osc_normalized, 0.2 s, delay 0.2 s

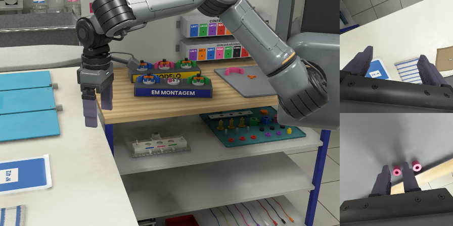R 8 -674 24, 0 0 -100, -99 -16 0, 27. L 529 415 306, 0 0 -100, 0 100 0, 94. Base. Camera 144 1347 770, 20 -89 -42, -97 -22 2

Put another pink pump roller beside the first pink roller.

[0.001, 0.000, 0.003, 0.000, 0.000, 0.000, 0.75, 0.000, 0.000, 0.000, 0.000, 0.000, 0.000, -1.00, 0.000, 0.000, 0.000]
